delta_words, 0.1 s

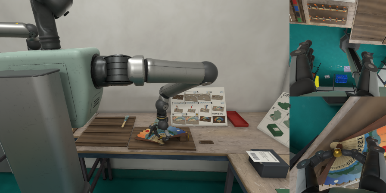R 73 588 856, -3 100 4, -68 -5 73, 20, tips 0 -20 127, 23 79 145, 0 17 129, -23 79 145. L -659 216 995, 0 100 -1, 100 0 -10, 126, tips 0 76 145, 23 -74 147, 0 -74 147, -23 -74 147. Base. Camera 632, -2 33 94, 100 5 0

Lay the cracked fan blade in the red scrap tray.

R left 1 up 9 away 1 open 1t500500501i500523484m500501501r500523484 L right 0 tipaway 0 B500500500
